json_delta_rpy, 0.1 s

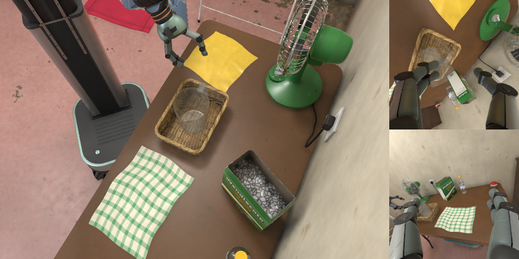R 568 -192 359, 43 89 -13, 84 -45 -31, 126, tips 0 -75 146, 12 74 147, -12 74 147. L 262 399 240, 46 33 -82, 21 86 46, 66, tips 0 47 146, 12 -36 147, -12 -36 147. Camera 871 257 1087, -40 8 -91, 31 95 -5

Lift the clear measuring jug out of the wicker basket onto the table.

{"left": {"position": {"x": 0.8, "y": 0.3, "z": -2.7}, "rotation": {"roll": -4.8, "pitch": -2.0, "yaw": 7.1}, "grip": 0.38, "thumb": {"thumb_x": 0.0, "thumb_y": -2.7, "thumb_z": 0.0}, "index": {"index_x": 0.0, "index_y": 3.4, "index_z": 0.0}, "middle": {"middle_x": 0.0, "middle_y": 3.4, "middle_z": 0.0}}}
